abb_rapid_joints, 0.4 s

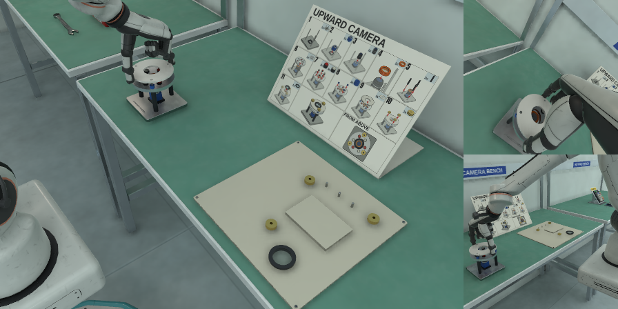R joints -40 21 105 -55 37 63, 594 355 117, 1 -1 -100, 100 2 1, 82, tips 21 -4 177, 21 136 178, 9 64 89, -15 61 80, -31 60 72. Torso joints 503. Camera 101 -565 720, 48 56 -68, 76 -65 0
MoveAbsJ [-39.7,20.5,104.9,-55.2,37.5,63.2], vmax, fine, tool0;
g_MoveTo 82.3;
Set_thumb [21.2,-3.5,176.5];
Set_index [21.2,136.2,178.4];
Set_middle [9.3,63.9,89.3];
Set_ring [-14.7,61.1,79.6];
Set_little [-31.3,59.6,72.3];
Set_torso [502.8];

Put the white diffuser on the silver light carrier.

MoveAbsJ [-39.7,21.4,105.4,-56.5,36.4,65.3], vmax, fine, tool0;
g_MoveTo 66.8;
Set_thumb [21.9,10.7,178.0];
Set_index [22.1,123.4,179.8];
Set_middle [9.3,63.5,89.2];
Set_ring [-14.6,60.8,79.6];
Set_little [-30.4,59.1,72.8];
